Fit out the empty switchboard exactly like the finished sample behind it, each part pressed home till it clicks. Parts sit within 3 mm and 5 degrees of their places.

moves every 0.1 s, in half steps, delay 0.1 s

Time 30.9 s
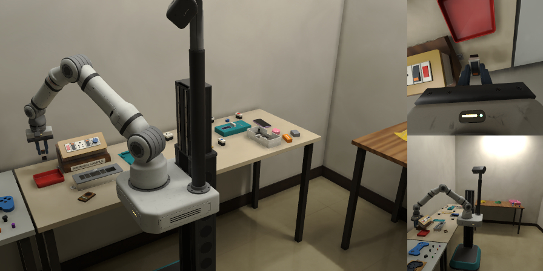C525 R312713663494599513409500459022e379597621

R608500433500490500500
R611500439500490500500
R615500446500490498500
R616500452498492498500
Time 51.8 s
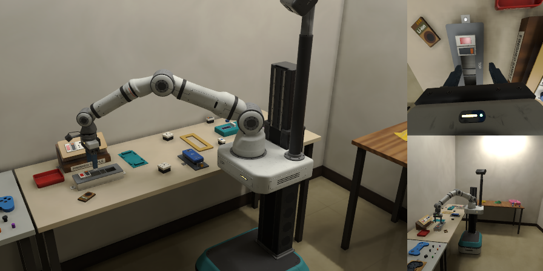C525 R375718648499600500441499581065e458622646

R581500601500470500500
R583500600500468500500
R583500600502468498500
R581500599503468497500
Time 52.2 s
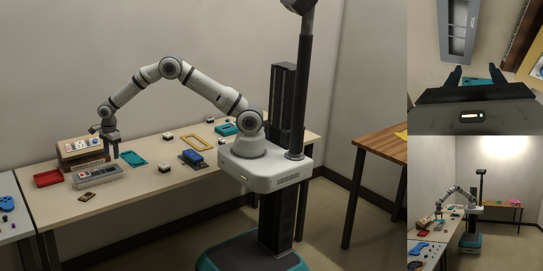C525 R392718669499600500425500566065e466607657

R579500599505468497500
R581500601505470495500
R581500601505470495500
R581500599505468497500
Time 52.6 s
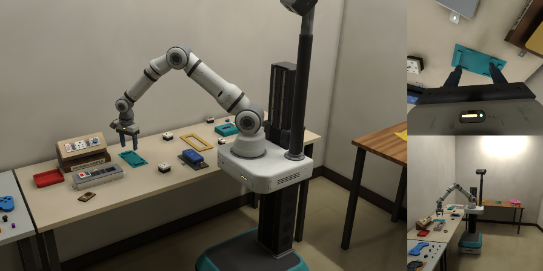C525 R412719694501600503410500544065e476598670

R581498599507468496500
R581500599509470496500
R579500599510470498500
R581500599508468498500
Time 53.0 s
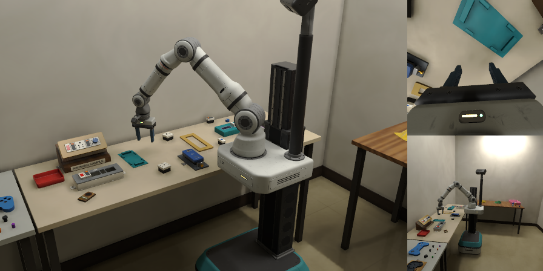C525 R429719715502600509402500522065e485593680

R581498601508468498500
R581500601510468498500
R581500599510470498500
R581500599508470500500
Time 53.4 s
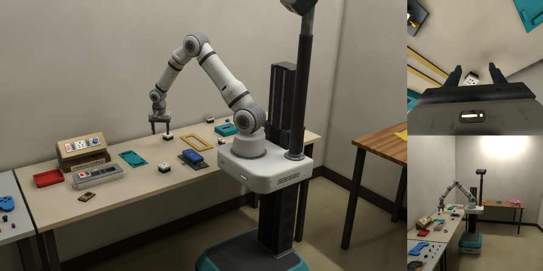C525 R446719736499599515400500499065e495590690

R581500601508468500500
R581500601508468500500
R581500599508470500500
R581500599506470501500
